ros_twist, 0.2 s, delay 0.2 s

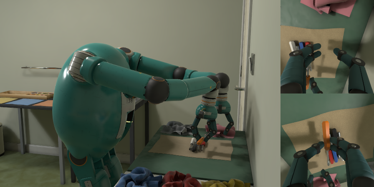R 477 -63 883, -13 1 -99, -97 19 12, 13, tips 0 -16 145, 12 14 146, -12 14 146. L 544 61 879, 1 0 -100, 100 -1 1, 32, tips 0 25 145, 12 -24 146, -12 -24 147. Base. Camera 572 -1354 1299, -27 95 -17, 96 27 -1

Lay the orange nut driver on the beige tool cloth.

right_twist: {linear: {x: -0.011, y: 0.051, z: -0.026}, angular: {x: 0.04, y: 0.07, z: 0.29}}
right_gripper: {position: 0.000}
right_thumb: {thumb_x: 0.000, thumb_y: 0.000, thumb_z: 0.000}
right_index: {index_x: 0.000, index_y: 0.000, index_z: 0.000}
right_middle: {middle_x: 0.000, middle_y: 0.000, middle_z: 0.000}
left_twist: {linear: {x: 0.037, y: 0.008, z: -0.015}, angular: {x: 0.00, y: 0.00, z: 0.00}}
left_gripper: {position: 0.032}
left_thumb: {thumb_x: 0.000, thumb_y: 0.000, thumb_z: 0.000}
left_index: {index_x: 0.000, index_y: 0.000, index_z: 0.000}
left_middle: {middle_x: 0.000, middle_y: 0.000, middle_z: 0.000}
cmd_vel: {linear: {x: 0.000, y: 0.000}, angular: {z: 0.00}}
